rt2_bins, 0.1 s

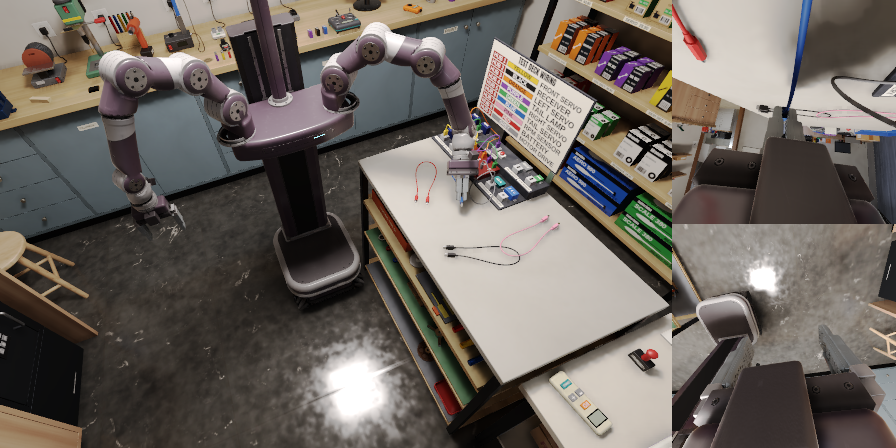R 239 -498 121, 0 0 -100, 0 -100 0, 94. L 472 449 63, 64 -31 -70, 46 89 3, 8. Base. Camera 1115 -183 978, -61 17 -78, 36 93 -8

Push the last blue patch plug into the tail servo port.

0 128 128 128 128 128 128 0 127 129 148 141 126 121 255 128 128 128
